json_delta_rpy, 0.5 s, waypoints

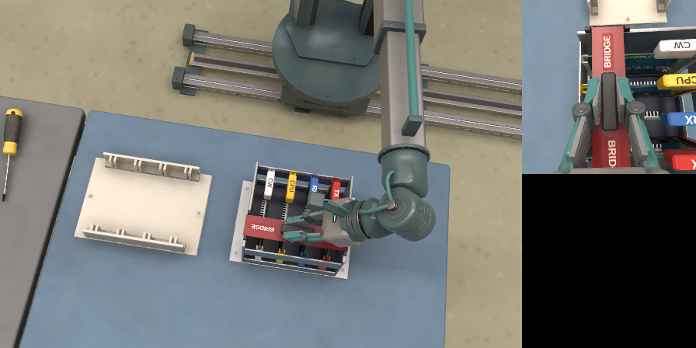R 934 -101 141, -1 -70 -71, -100 1 0, 15. Base. Camera 1265 -161 1182, -38 -1 -92, -14 99 4

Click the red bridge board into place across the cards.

{"arm": {"position": {"x": 0.2, "y": 0.2, "z": 4.0}, "rotation": {"roll": 0.5, "pitch": 0.1, "yaw": 0.0}, "grip": 0.63}}
